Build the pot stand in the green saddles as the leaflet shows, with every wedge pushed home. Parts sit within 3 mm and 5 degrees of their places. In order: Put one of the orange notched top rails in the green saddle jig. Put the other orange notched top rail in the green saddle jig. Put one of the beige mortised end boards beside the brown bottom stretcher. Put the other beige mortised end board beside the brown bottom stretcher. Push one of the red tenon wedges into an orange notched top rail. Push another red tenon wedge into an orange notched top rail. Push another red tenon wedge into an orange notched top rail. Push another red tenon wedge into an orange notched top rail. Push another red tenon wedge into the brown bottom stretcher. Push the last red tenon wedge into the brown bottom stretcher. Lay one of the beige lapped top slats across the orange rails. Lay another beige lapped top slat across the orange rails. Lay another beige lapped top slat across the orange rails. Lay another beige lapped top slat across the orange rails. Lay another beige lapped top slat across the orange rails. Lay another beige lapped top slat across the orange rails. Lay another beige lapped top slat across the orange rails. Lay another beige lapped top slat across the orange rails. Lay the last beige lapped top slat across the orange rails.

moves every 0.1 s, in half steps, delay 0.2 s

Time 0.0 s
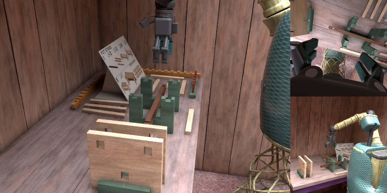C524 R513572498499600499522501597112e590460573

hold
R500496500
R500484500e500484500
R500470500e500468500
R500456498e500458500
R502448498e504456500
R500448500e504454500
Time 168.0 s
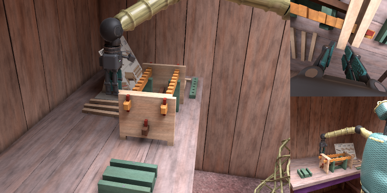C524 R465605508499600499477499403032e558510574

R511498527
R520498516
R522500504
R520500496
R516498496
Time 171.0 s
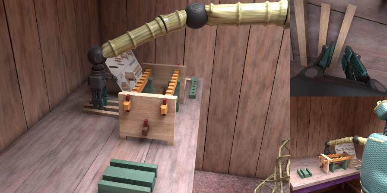C524 R444642553499600500470500405032e556545576

R500514500
R500530502500502500500
R500536502
R500530500
R502518498
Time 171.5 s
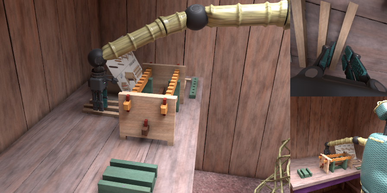C524 R444646553499600500469500405032e555549575

hold
hold
hold
R500500500500500500468
hold
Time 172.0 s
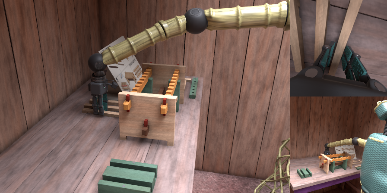C524 R444649553499600500469500405032e555550574

hold
hold
R500494500
R500470500
R500440500
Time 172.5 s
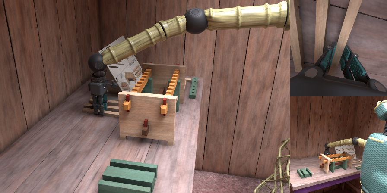C524 R444649553499600500469500405023e555550574

R500410498e505448526
R502394498
R504388498
R509386493
R520390484502498498500
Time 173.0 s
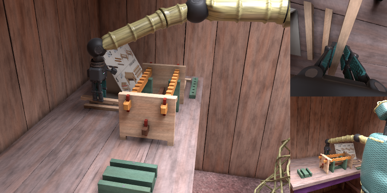C524 R444629553498600500469500405023e556539579

R532394475
R545406463504498496500e520424522
R556414456506498495500e522424520
R565428447508498495500e524426514
R574438440508498495500
